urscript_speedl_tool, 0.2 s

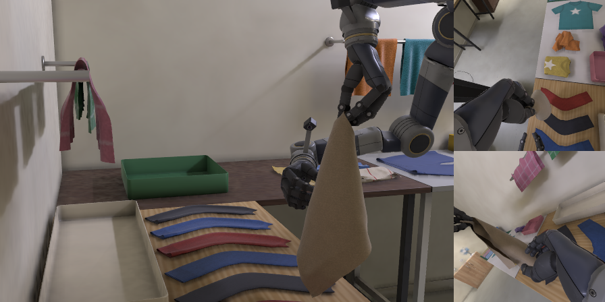R 194 283 1037, 46 19 -87, -88 -1 -47, 23, tips 15 29 124, 21 67 125, 4 68 125, -13 69 122, -28 71 109. L 217 115 915, -48 88 6, -70 -42 59, 0, tips 13 -41 125, 23 -49 125, 4 -49 126, -13 -47 122, -28 -49 109. Base. Camera 468, 0 19 98, 100 0 0

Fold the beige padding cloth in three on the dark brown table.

speedl(in_tool([0.002, -0.018, 0.084, -0.36, 0.22, 0.06]), a=5) # right
rq_move(182) # right
set_thumb([0.000, 0.000, 0.000]) # right
set_index([0.000, 0.000, 0.000]) # right
set_middle([0.000, 0.000, 0.000]) # right
set_ring([0.000, 0.000, 0.000]) # right
set_little([0.000, 0.000, 0.000]) # right
speedl(in_tool([0.002, -0.002, 0.002, 0.00, 0.00, 0.00]), a=5) # left
rq_move(255) # left
set_thumb([0.000, 0.000, 0.000]) # left
set_index([0.000, 0.000, 0.000]) # left
set_middle([0.000, 0.000, 0.000]) # left
set_ring([0.000, 0.000, 0.000]) # left
set_little([0.000, 0.000, 0.000]) # left
set_base([0.000, 0.000, 0.00])
